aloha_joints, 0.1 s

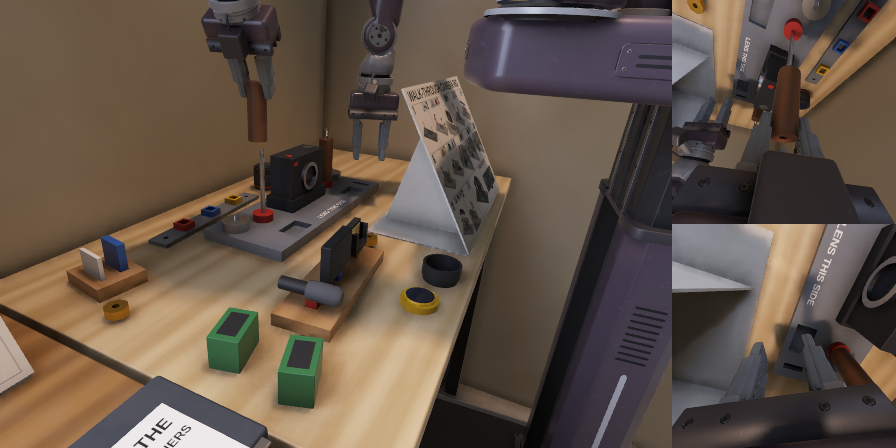R joints -18 20 63 91 -2 7 86, 331 -102 119, 0 0 -100, 92 40 0, 42. L joints 6 35 15 105 58 38 42, 461 117 257, 9 -51 -85, 99 17 1, 30. Torso joints 825. Base. Camera 86 725 331, 32 -86 -40, -93 -37 5
[0.111, 0.605, 0.268, 1.832, 1.012, 0.662, 0.735, 0.32, -0.312, 0.348, 1.094, 1.581, -0.028, 0.115, 1.499, 0.44, 0.825, 0.000, 0.000, 0.000]

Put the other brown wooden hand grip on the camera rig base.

[0.081, 0.626, 0.278, 1.817, 1.042, 0.646, 0.734, 0.22, -0.313, 0.348, 1.094, 1.581, -0.029, 0.116, 1.501, 0.44, 0.825, 0.000, 0.000, 0.000]
